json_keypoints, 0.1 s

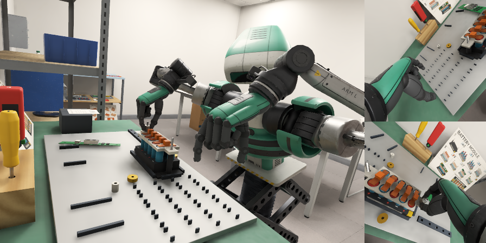R 511 -82 104, 3 0 -100, 100 0 3, 3, tips 15 34 124, 17 59 126, 6 45 63, -10 43 56, -22 42 50. L 511 270 146, 1 1 -100, -94 34 0, 53, tips 16 -1 125, 15 -93 125, 6 -43 74, -10 -41 66, -22 -39 59. Base. Camera 821 587 313, -54 -81 -24, -84 52 13
{"right": {"points": [507.0, -82.2, 224.1, 499.7, -82.3, 103.8, 522.5, -82.4, 104.6], "thumb": [15.4, 34.3, 124.1], "index": [16.5, 59.2, 125.6], "middle": [6.3, 45.1, 63.0], "ring": [-9.9, 43.3, 55.5], "little": [-21.9, 41.8, 50.5]}, "left": {"points": [510.0, 269.3, 266.0, 476.3, 282.7, 145.9, 544.8, 257.9, 146.1], "thumb": [15.6, -0.5, 124.5], "index": [15.3, -93.4, 125.4], "middle": [6.3, -43.3, 74.4], "ring": [-9.6, -40.6, 66.2], "little": [-21.6, -38.8, 59.4]}, "base": [0.0, 0.0, 0.000]}

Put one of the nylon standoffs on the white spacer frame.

{"right": {"points": [507.2, -82.3, 222.5, 501.0, -82.4, 102.3, 521.0, -82.5, 102.9], "thumb": [16.7, 41.8, 122.1], "index": [17.1, 51.7, 123.5], "middle": [6.3, 45.1, 62.9], "ring": [-10.1, 43.6, 55.4], "little": [-21.5, 41.8, 50.4]}, "left": {"points": [514.4, 265.0, 263.7, 481.1, 277.9, 143.7, 548.9, 254.0, 143.8], "thumb": [15.7, -2.9, 124.5], "index": [15.3, -90.4, 125.4], "middle": [6.3, -43.3, 74.5], "ring": [-9.6, -40.6, 65.9], "little": [-21.1, -39.1, 59.5]}}
